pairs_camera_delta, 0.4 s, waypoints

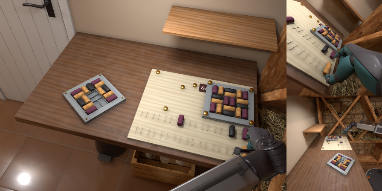R 370 180 910, 3 56 83, 26 -81 53, 39, tips 14 7 122, 15 87 122, 6 36 86, -9 31 78, -18 32 70. Base. Camera 1725, 0 -66 -75

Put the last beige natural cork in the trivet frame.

position x=+1 y=+16 z=+19 grip=-16 thumb thumb_x=+1 thumb_y=+11 thumb_z=+0 index index_x=+0 index_y=-14 index_z=+0 middle middle_x=+0 middle_y=+0 middle_z=+0 ring ring_x=+0 ring_y=+0 ring_z=+0 little little_x=+0 little_y=+0 little_z=+0 | base forward=+0 left=+0 turn_left=+0.0
